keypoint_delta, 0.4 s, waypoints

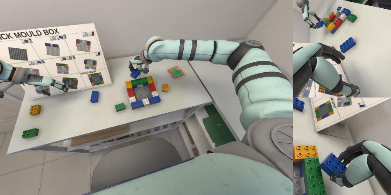R -39 442 404, -1 100 0, -84 -1 55, 26, tips 13 21 104, 20 59 105, 4 59 105. L -404 443 265, 0 100 0, -95 0 -30, 62, tips 13 -2 104, 20 -77 105, 6 -77 105. Base. Head -15 53. Camera 529, 4 87 49, 100 -4 0

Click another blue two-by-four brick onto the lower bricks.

R490499442491501515505501472t503528489i498484496m500485494 L500500500496500499504500502t500500500i500500500m500500500 B500500500
